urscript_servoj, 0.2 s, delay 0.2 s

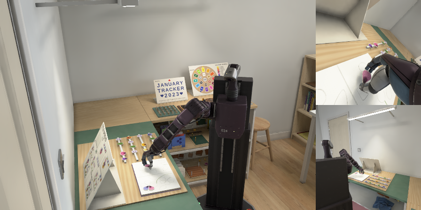R joints 119 -1 139 105 0 27 -75, 373 -438 862, 6 -2 -100, -61 -79 -2, 35, tips 12 15 104, 20 62 105, 5 62 105, -8 34 53, -17 34 47. Torso joints 592. Base. Camera 1697 -6 1819, -89 -24 -39, -25 97 -3
servoj([2.0695, -0.0109, 2.4234, 1.8402, 0.0002, 0.4633, -1.3171])
rq_move(144)
set_thumb([0.012, 0.015, 0.104])
set_index([0.020, 0.062, 0.105])
set_middle([0.005, 0.062, 0.105])
set_ring([-0.008, 0.034, 0.053])
set_little([-0.017, 0.034, 0.047])
set_torso([0.592])
set_base([0.000, 0.000, 0.0000])

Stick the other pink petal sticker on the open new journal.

servoj([1.8889, 0.0090, 2.4457, 1.3049, 0.1456, 1.0128, -1.0769])
rq_move(190)
set_thumb([0.012, 0.017, 0.104])
set_index([0.020, 0.061, 0.105])
set_middle([0.005, 0.061, 0.105])
set_ring([-0.008, 0.035, 0.053])
set_base([0.000, 0.000, 0.0002])
